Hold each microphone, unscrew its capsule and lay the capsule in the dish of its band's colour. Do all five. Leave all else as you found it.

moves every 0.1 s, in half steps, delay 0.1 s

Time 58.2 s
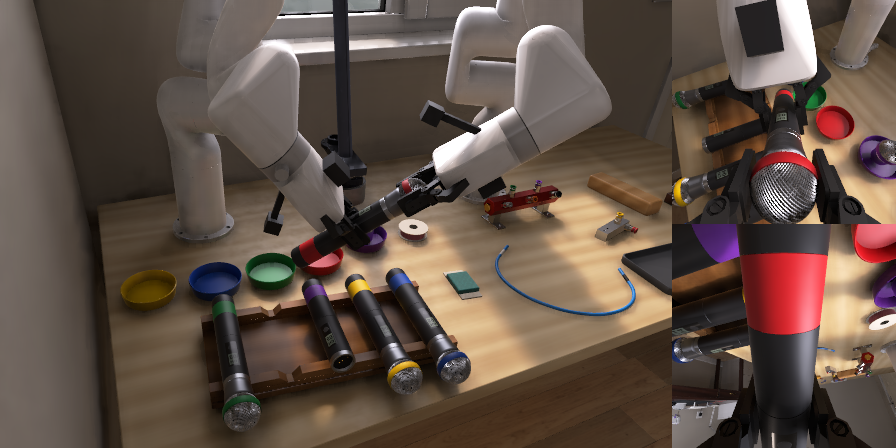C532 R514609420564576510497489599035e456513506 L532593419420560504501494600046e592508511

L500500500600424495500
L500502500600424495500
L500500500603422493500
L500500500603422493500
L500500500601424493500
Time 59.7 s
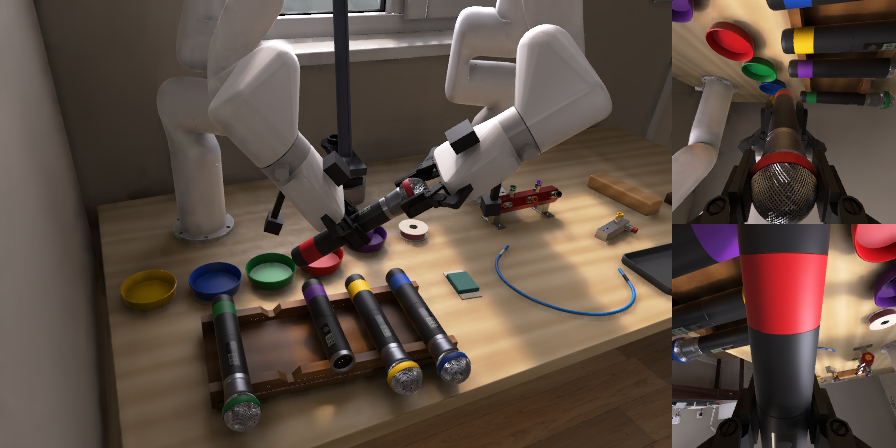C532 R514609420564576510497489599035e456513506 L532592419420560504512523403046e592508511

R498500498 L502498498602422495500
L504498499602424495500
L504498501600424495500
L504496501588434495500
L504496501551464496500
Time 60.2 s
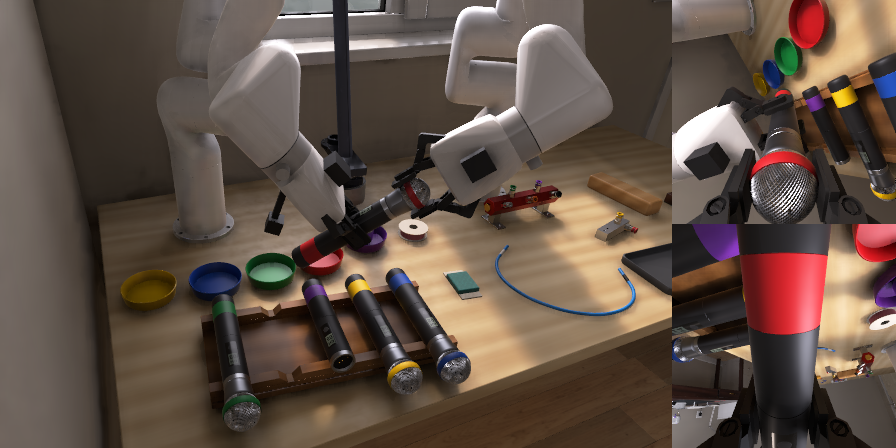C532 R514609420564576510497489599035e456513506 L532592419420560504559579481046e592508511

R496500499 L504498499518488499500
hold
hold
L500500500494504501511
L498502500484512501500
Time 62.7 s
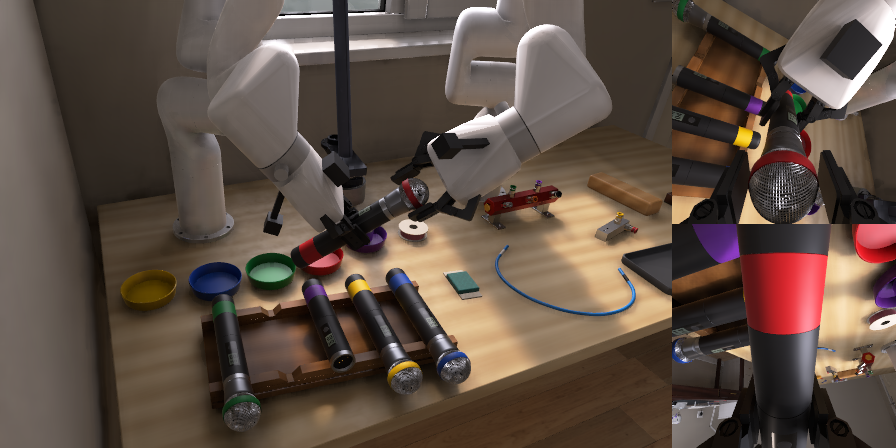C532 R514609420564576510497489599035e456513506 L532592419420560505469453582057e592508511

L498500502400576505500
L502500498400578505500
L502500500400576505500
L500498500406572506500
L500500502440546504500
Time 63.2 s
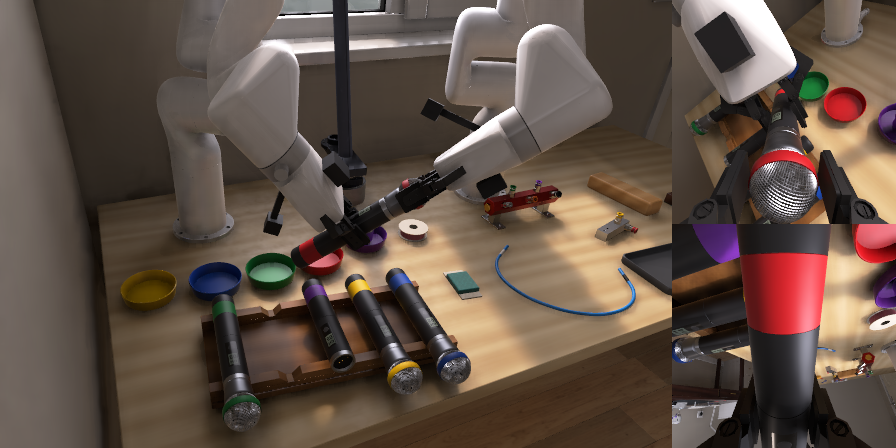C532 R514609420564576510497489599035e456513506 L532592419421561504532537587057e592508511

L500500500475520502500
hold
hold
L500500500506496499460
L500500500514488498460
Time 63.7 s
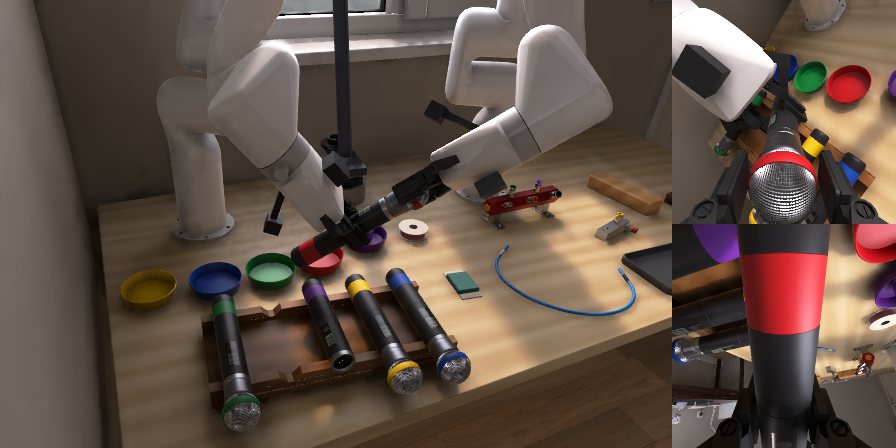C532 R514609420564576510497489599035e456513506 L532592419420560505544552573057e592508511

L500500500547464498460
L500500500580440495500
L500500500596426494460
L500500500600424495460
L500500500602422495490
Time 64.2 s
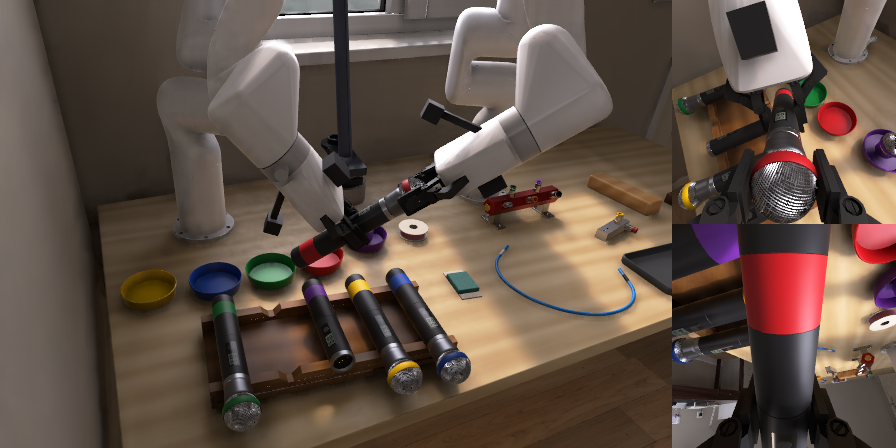C532 R514609420564576510497489599035e456513506 L532592419421561504505499600047e592508511

L500500500600424495490
L500500500601424493490
L500502500601424493500
L500502500600424495500
L500502502602422495500
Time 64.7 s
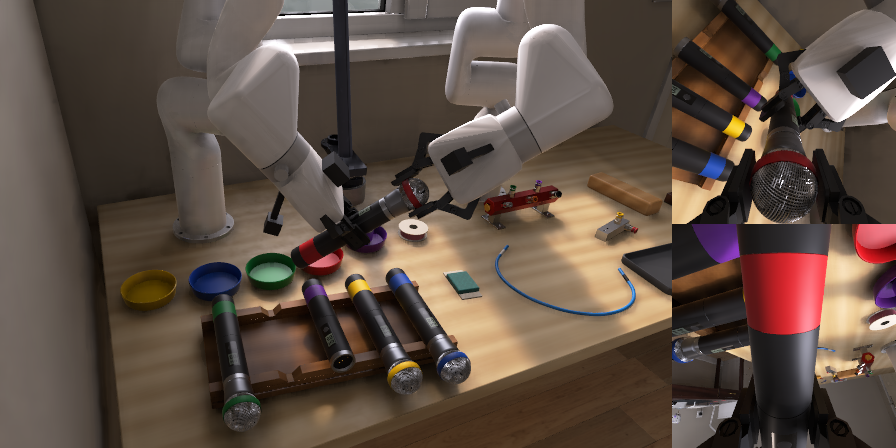C532 R514609420564576510497489599035e456513506 L532592419420560505448428546046e592508511

L500500502603422493500
L500500500601424493500
L500500500601424493500
L500502500603424493500
L500500502603424493500
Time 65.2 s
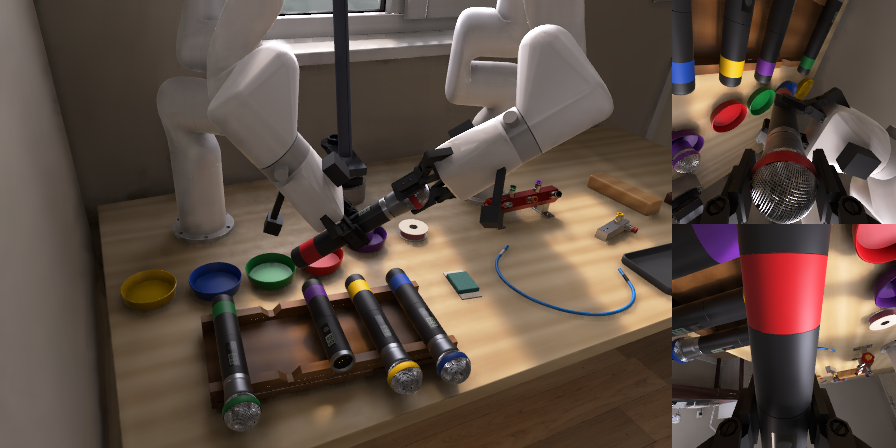C532 R514609420564576510497489599035e456513506 L532592419420560504450438440046e592508511

L500500502601424493500
L500500502601424493500
L500500500603424493500
L502500500602424495500
L502498500602424495500
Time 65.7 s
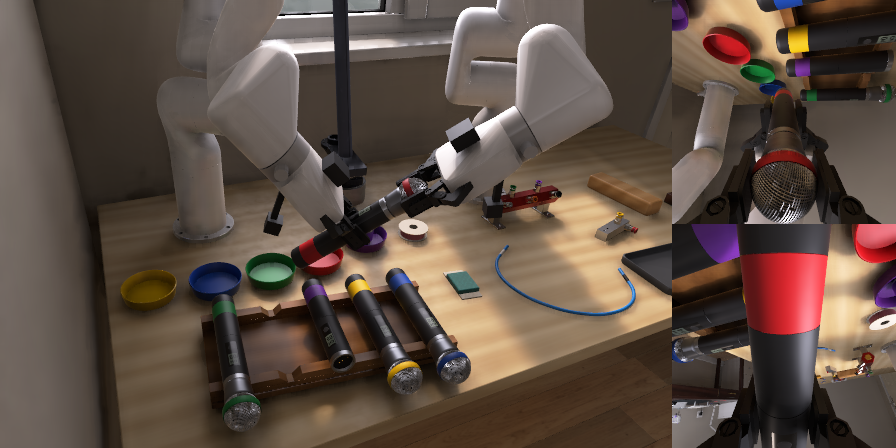C532 R514609420564576510497489599035e456513506 L532592419420560504509518402046e592508511

L502498500602424495500
L502498500602424495500
L502498500602424495500
L504498501596430496500
L504498501561454496500
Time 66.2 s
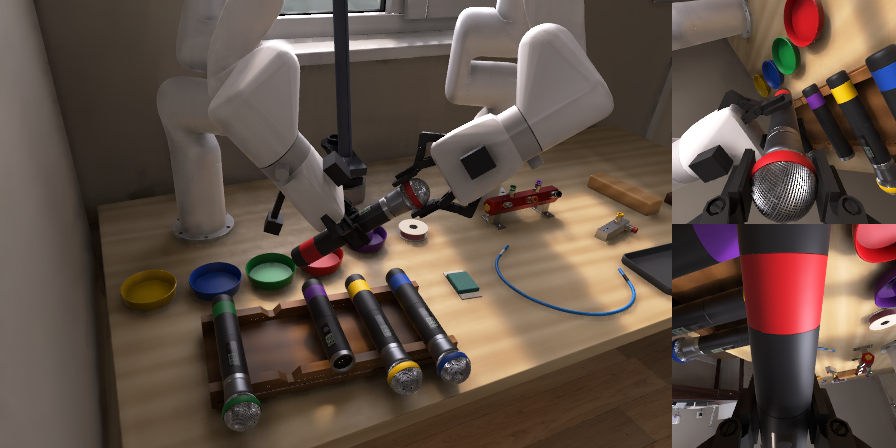C532 R514609420564576510497489599035e456513506 L532592419420560504558578475046e592508512

L502498498525482498500
L502498498
hold
hold
L500500500496504501511
L498502500486512502500
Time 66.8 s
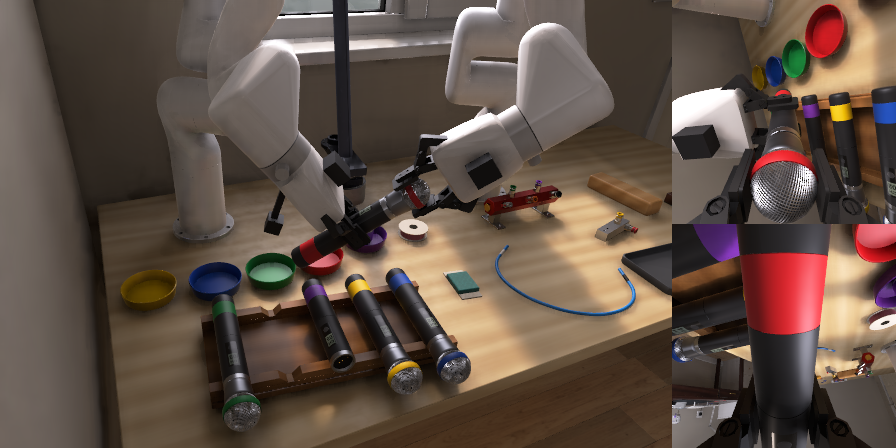C532 R514609420564576510497489599035e456513506 L532592419421561504561579498046e592508511

L498502500453536502500
L498500500420560505500
L500500500404574506500
L500500500400576505500
L500500500398578505500
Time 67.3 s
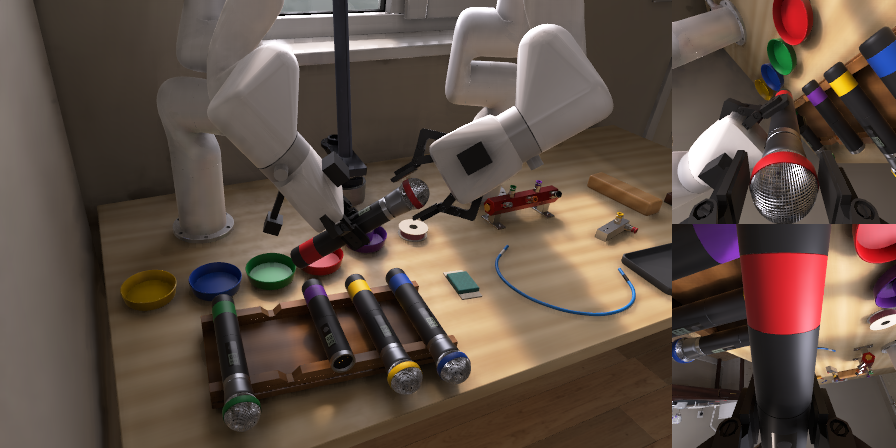C532 R514609420564576510497489599035e456513506 L532592419420560505547566442058e592508511

L500498500397578507500
L500500500399576507500
L500500500400576505500
L500500500400576505500
L500500498400576505500
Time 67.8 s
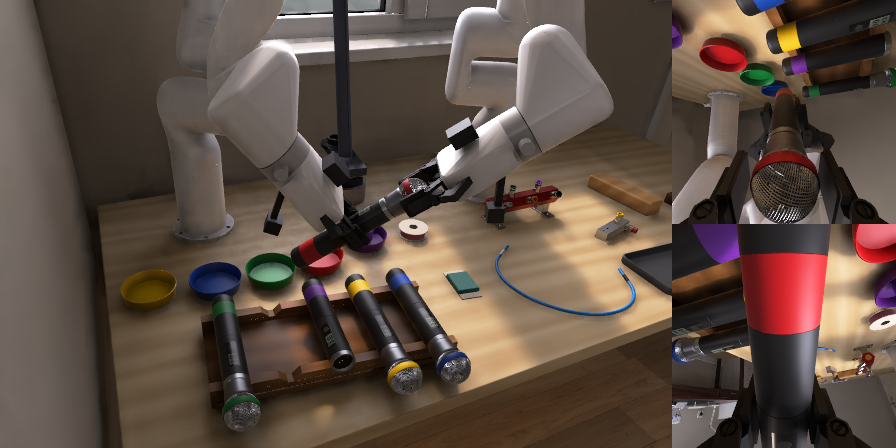C532 R514609420564576510497489599035e456513506 L532592419420560505485488402058e592508511

L500500500398576505500
L498500502398578505500
L500500500400576505500
L500500500402576506500
L500500500399578507500
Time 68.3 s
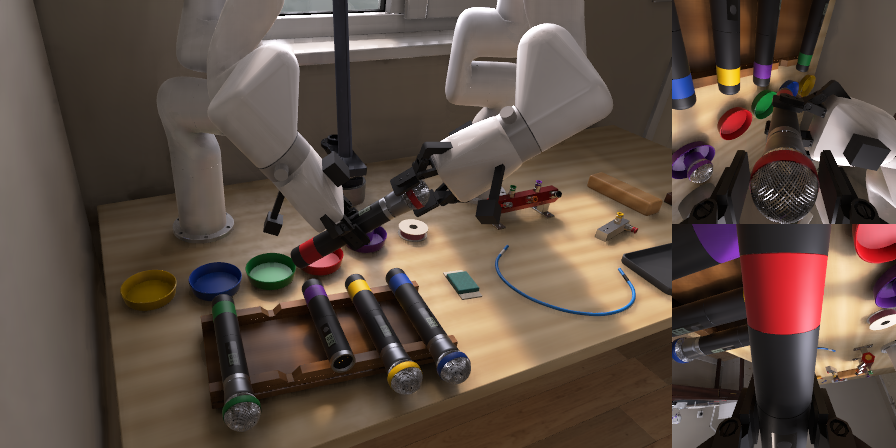C532 R514609420564576510497489599035e456513506 L532592419421561504441424473058e592508511

L502500498399576507500
L500500500397576507500
L498500502398578505500
L500500500400576505500
L502500500400576505500
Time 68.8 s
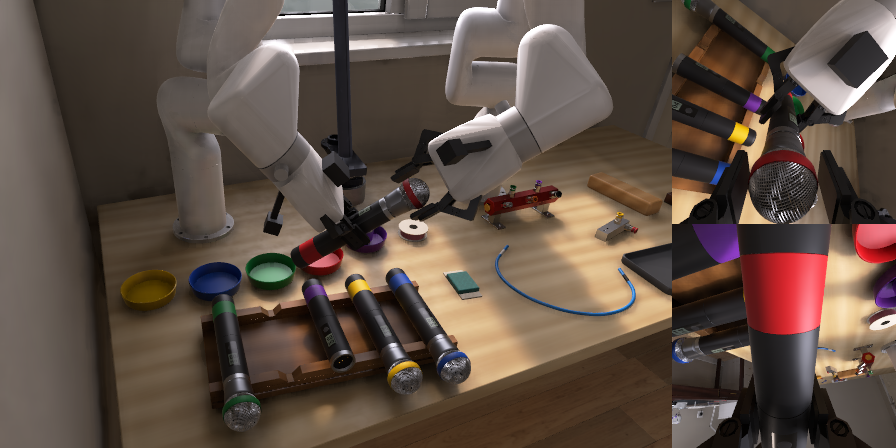C532 R514609420564576510497489599035e456513506 L532592419420560504463445575058e592508511

L500500500400576505500
L500500500398578505500
L500500498398578505500
L500500500406572506500
L498500502439546504500
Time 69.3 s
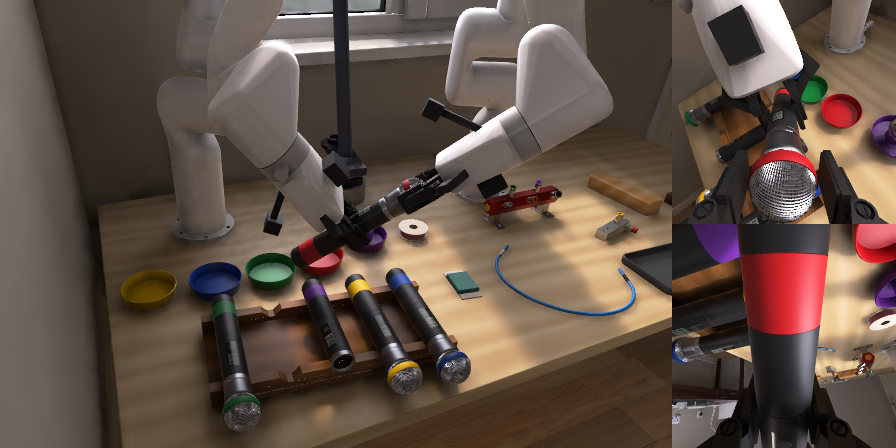C532 R514609420564576510497489599035e456513506 L532592419421561504527529592058e593508511

L500500500475518502500
hold
L500500500
hold
L500500500502498498460
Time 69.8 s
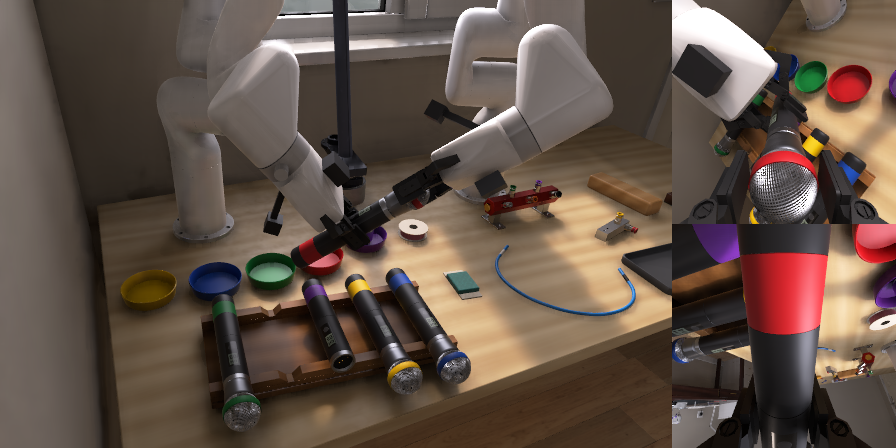C532 R514609420564576510497489599035e456513506 L532592419420560504543552573058e593508511

L500500500506496499460
L500498500529478499460
L500500500565452497460
L500500500590432495460
L500500500600424495490
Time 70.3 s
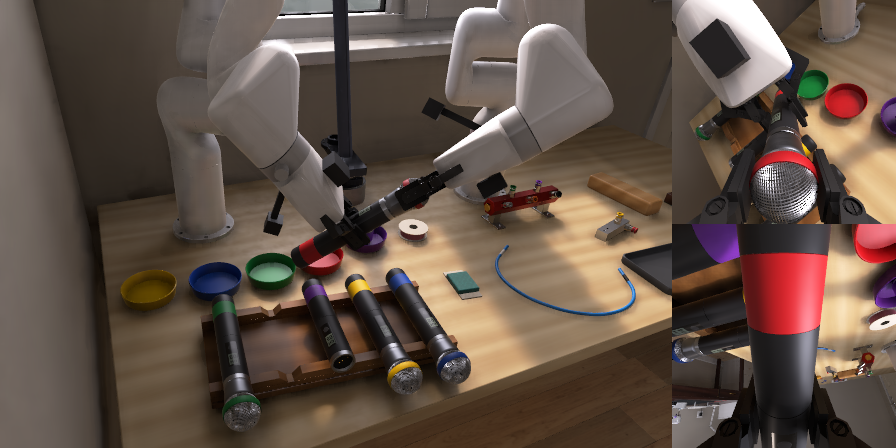C532 R514609420564576510497489599035e456513506 L532592419420560505525526593047e593508511

L500500500600422495490
L500500500602422495490
L500500500602424495500
L500500500603424493500
L500500500601424493500
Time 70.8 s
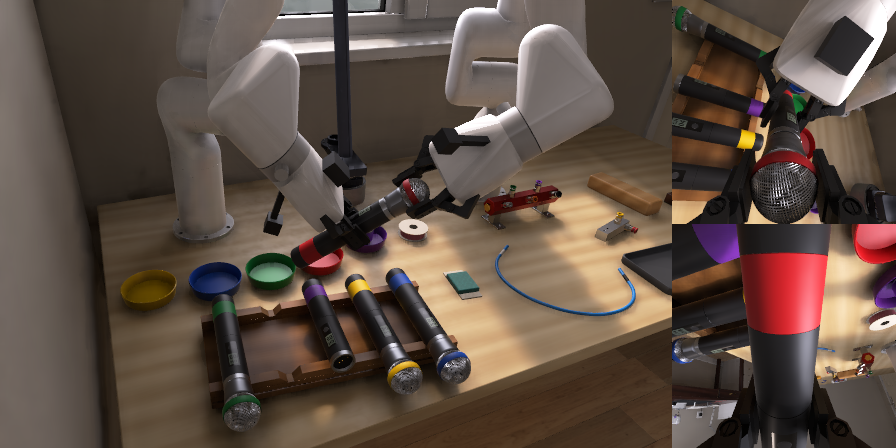C532 R514609420564576510497489599035e456513506 L532592419420560505461443573046e593508511

L500500502601424493500
L502502502600422495500
L500500500600424495500
L500500500603424493500
L500500500603424493500
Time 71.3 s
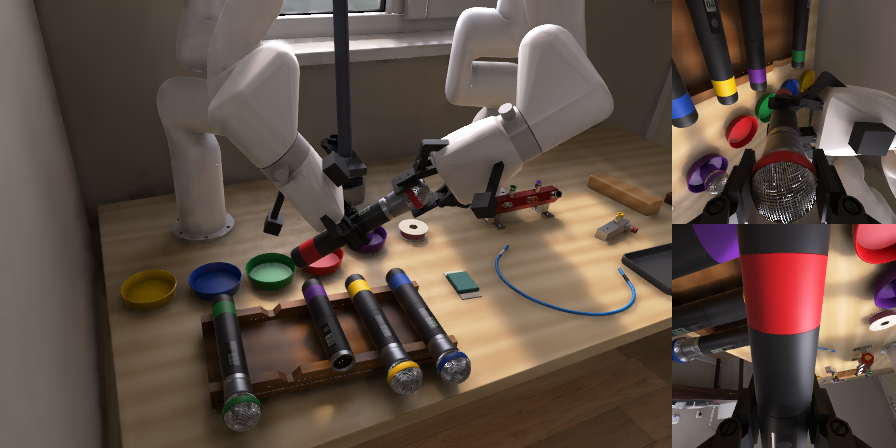C532 R514609420564576510497489599035e456513506 L532592419420560504442425470046e593508511

L500500502601424493500
L500500502603424493500
L500500500600424495500
L500500500600424495500
L502500500600426495500
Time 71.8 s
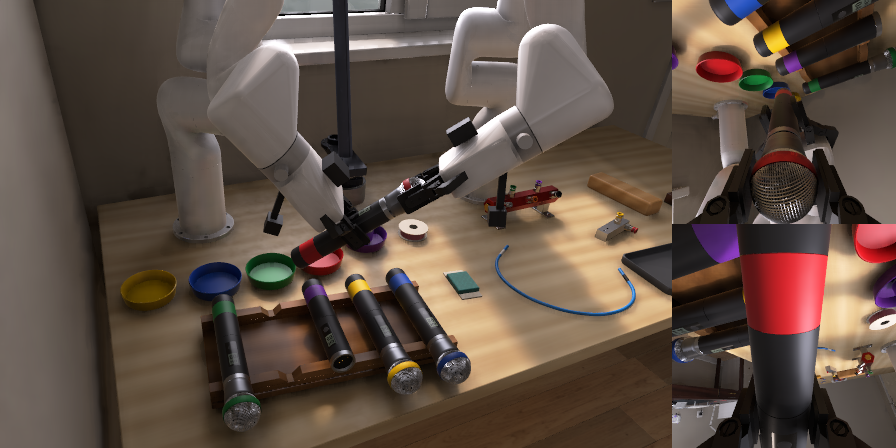C532 R514609420564576510497489599035e456513506 L532592419420560504489491401046e592508511

L502498500603424493500
L502498500603424493500
L504498501600424495500
L504498501602424495500
L504498499602424495500
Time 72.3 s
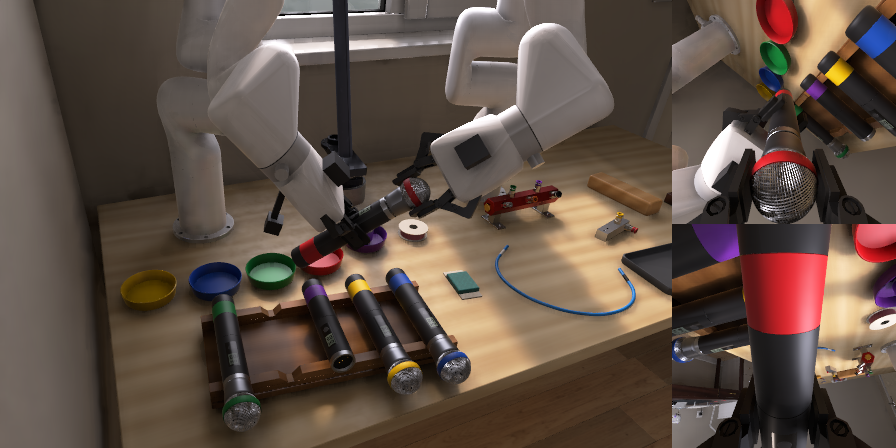C532 R514609420564576510497489599035e456513506 L533592419420560504548567444046e592508512

L504498499582440496500
L504498499543468497500
hold
hold
hold
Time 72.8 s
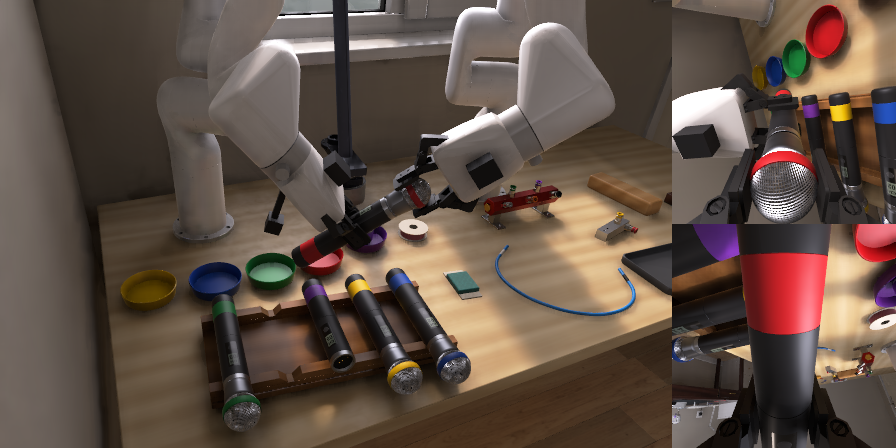C532 R514609420564576510497489599035e456513506 L533592419421561504561580498046e592508511

L500500500496504501511
L498502500484512501500
L498502500453536502500
L500500500420560505500
L500500500404574506500
L500500500400578505500
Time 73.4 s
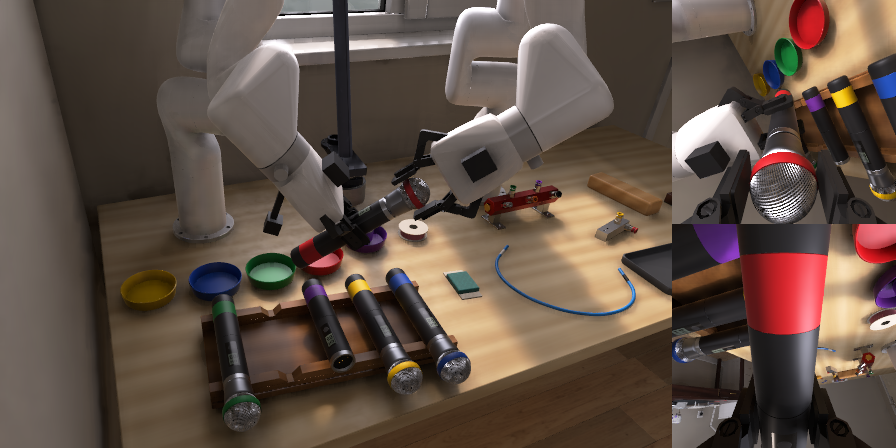C532 R514609420564576510497489599035e456513506 L532592419420560504554574461057e592508511

L498500500398578505500
L500500498398576505500
L500500500400576505500
L500498500400576505500
L500498500399576507500
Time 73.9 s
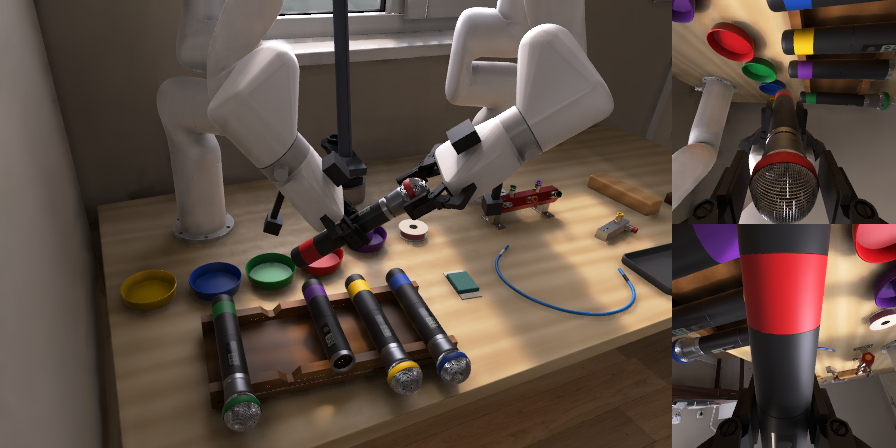C532 R514609420564576510497489599035e456513506 L532592419421561504499506400057e593508511

L500500500399576507500
L500502500400576505500
L500500500400576505500
L500500500398578505500
L502500500400576505500
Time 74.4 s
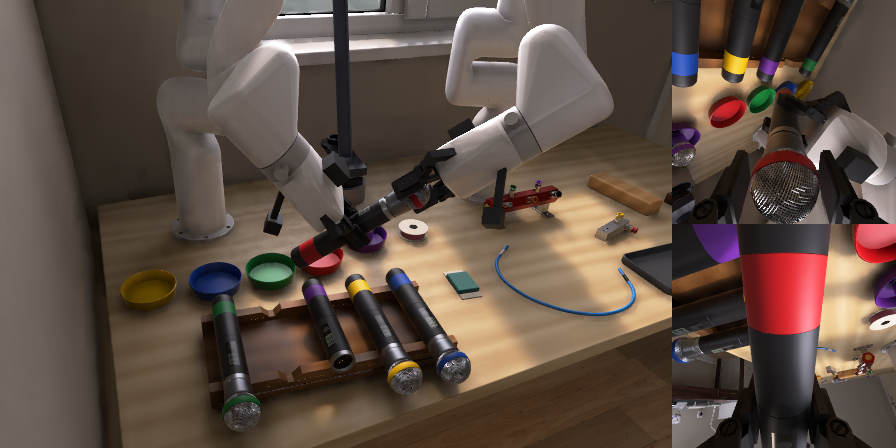C532 R514609420564576510497489599035e456513506 L532592419420560505445431453057e593508511

L500500502400576505500
L500500500400576505500
L500500500400576505500
L500500500400578505500
L500500500399578507500
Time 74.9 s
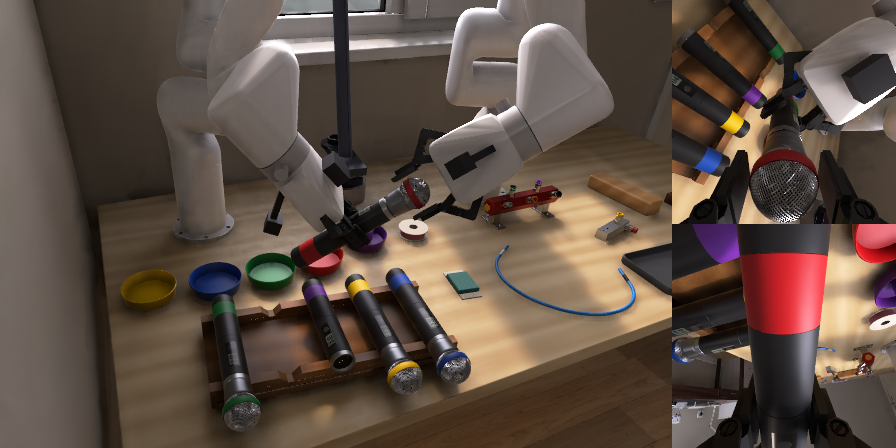C532 R514609420564576510497489599035e456513506 L532592419421561504453434558057e593508511

L500500500399576507500
L500500500399576507500
L500500500398576505500
L500500500400576505500
L500500500406572504500
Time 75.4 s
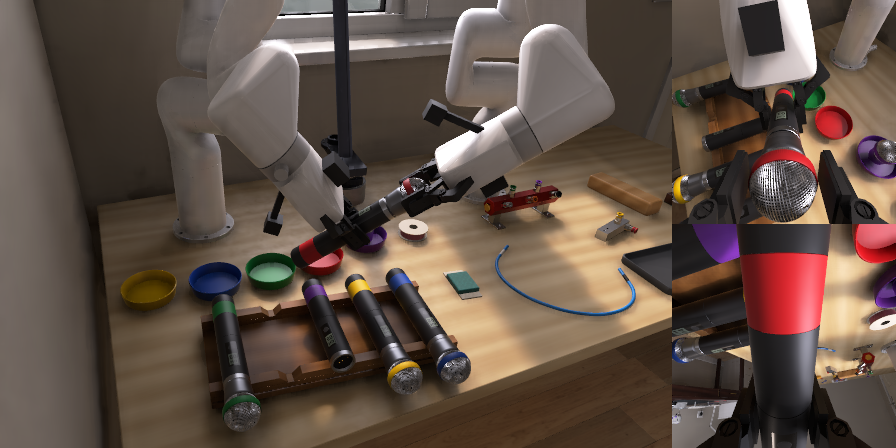C532 R514609420564576510497489599035e456513506 L532592419420560504514511598057e593508511

L500500498439546504500
hold
hold
hold
L500500500504496499460
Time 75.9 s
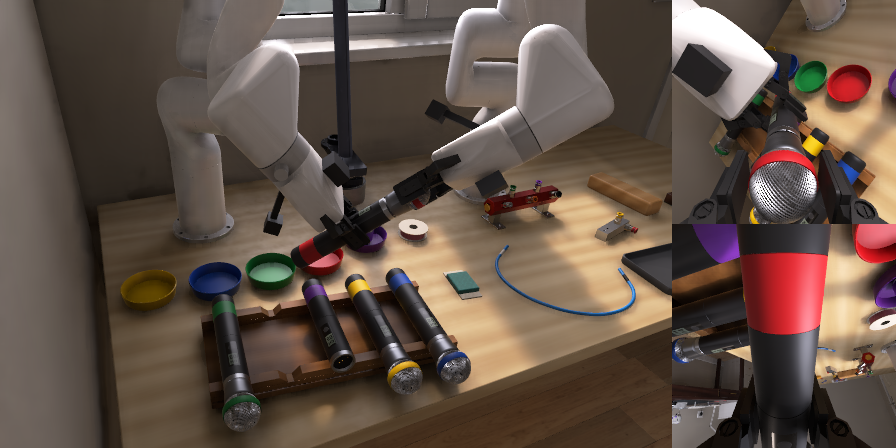C532 R514609420564576510497489599035e456513506 L532592419420560504543552573057e593508511

L500500500514490498460
L500498502547466498460
L500500500580440495500
L500500500596426494460
L500500500600422495490
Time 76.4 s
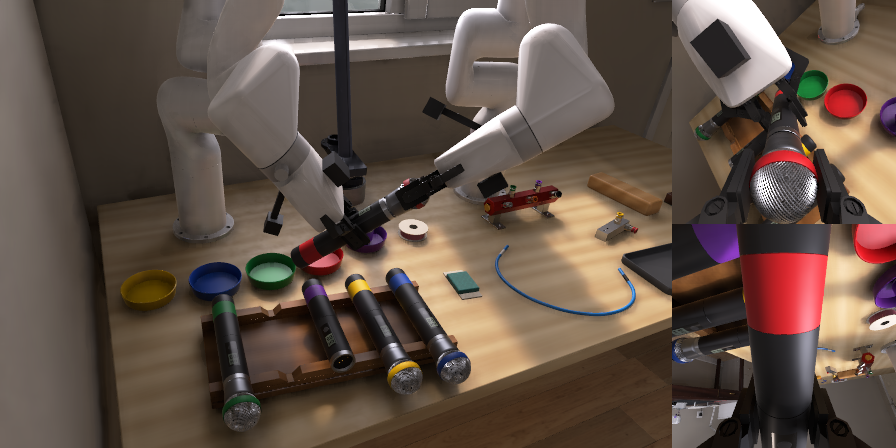C532 R514609420564576510497489599035e456513506 L532592419421560505525526593047e593508511

L500500500600424495490
L500500500602422495490
L500500500602422495500
L500500500601424493500
L500500500601424493500
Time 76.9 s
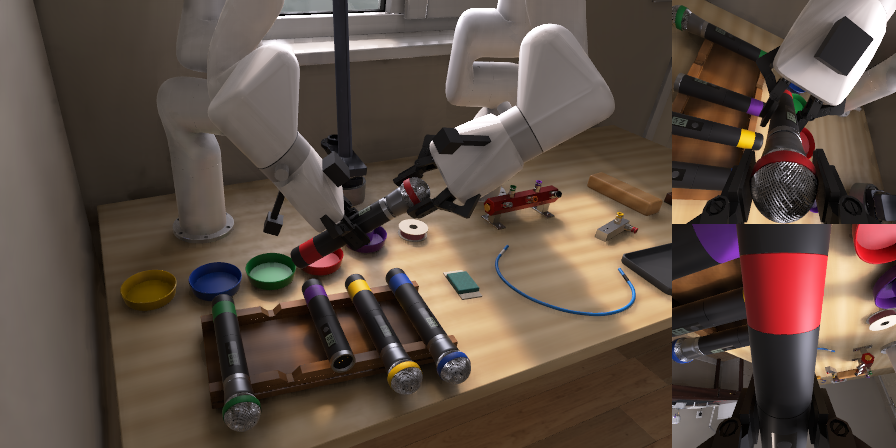C532 R514609420564576510497489599035e456513506 L532592419420560504461443572047e593508511

L500500500601424493500
L500502502601422493500
L500500500601422493500
L500500500601424493500
L500500500601424493500
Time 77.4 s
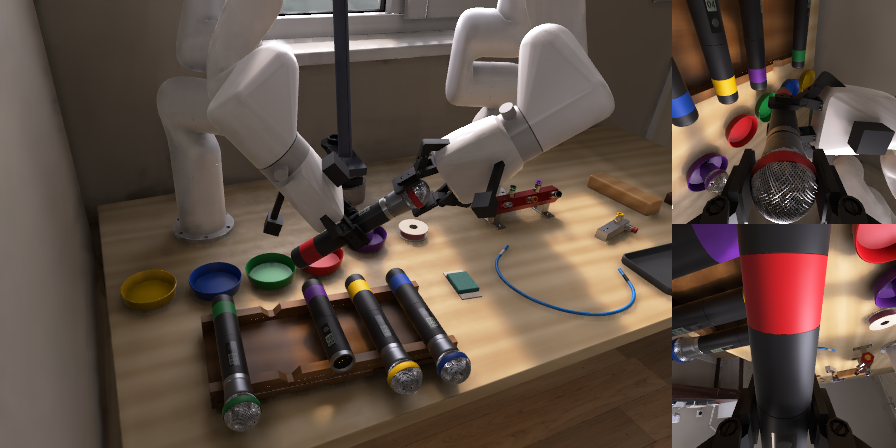C532 R514609420564576510497489599035e456513506 L532592419420560504442425470047e593508511

L500500502601424493500
L500500502601424493500
L502500500600424495500
L502500500602424495500
L502500500602424495500
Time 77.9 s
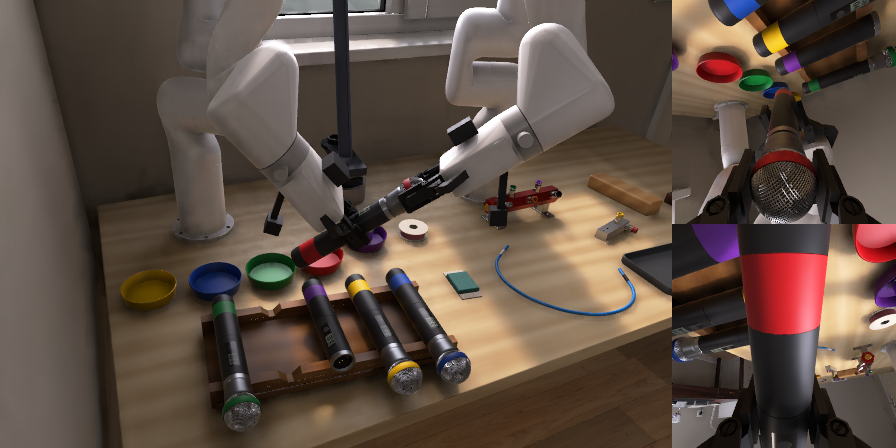C532 R514609420564576510497489599035e456513506 L533592419420560504488491401047e593508511

L502498500603426493500
L502498500603424493500
L504498501602424495500
L504498501602424495500
L504496499596428496500
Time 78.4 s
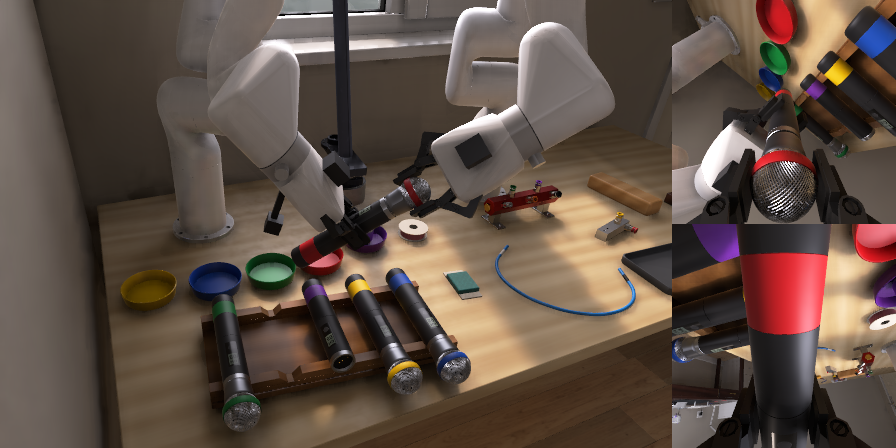C532 R514609420564576510497489599035e456513506 L533592419421561504549567444047e593508512

L502496498563454496500
hold
L504498499504498501500
hold
hold
L500500500494504501510
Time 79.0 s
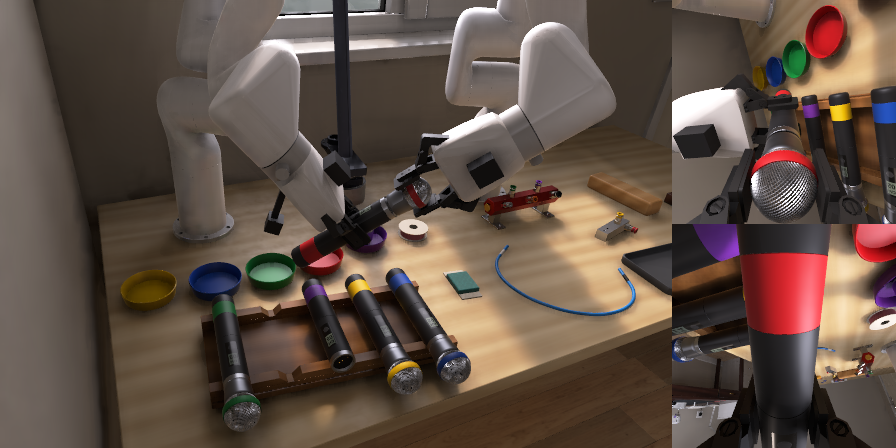C532 R514609420564576510497489599035e456513506 L533592419420560505560580498047e593508511

L498502500484512501500
L498502500453536502500
L498500500422560505500
L500500500404574506500
L500500500400576505500
